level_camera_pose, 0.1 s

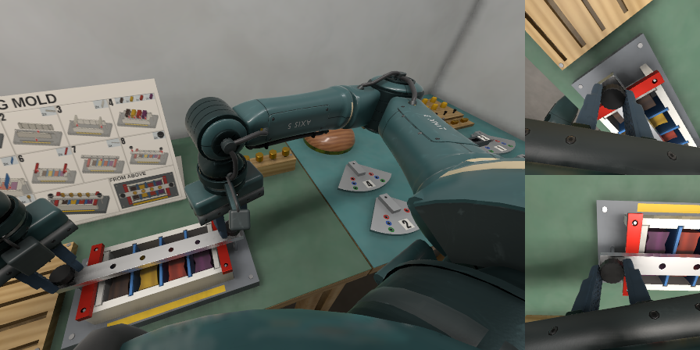R -56 360 239, 0 100 1, -84 0 -55, 29. L -317 362 151, 0 100 0, 50 0 87, 28. Base. Camera 469, 0 69 72, 100 0 0
R486590310500600501416500445029 L421591288500600500550500587028 B500500500

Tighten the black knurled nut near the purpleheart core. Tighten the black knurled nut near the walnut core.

R486590309500600501405500469000 L420590288500600500570500572000
